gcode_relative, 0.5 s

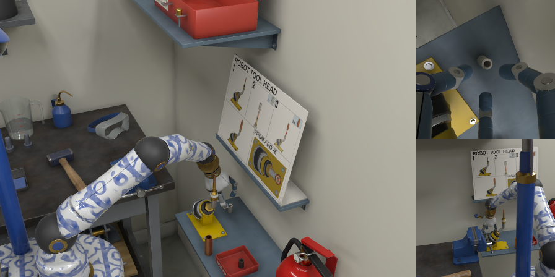R 643 226 72, 37 8 -93, 61 -77 18, 38, tips 0 -27 147, 23 14 147, -23 13 147. Camera 128 -1065 1212, 27 80 -54, 95 -32 1

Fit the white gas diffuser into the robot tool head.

G91 G1 X13.9 Y3.1 Z-19.1 A0.0 B0.0 C0.0 S37.7
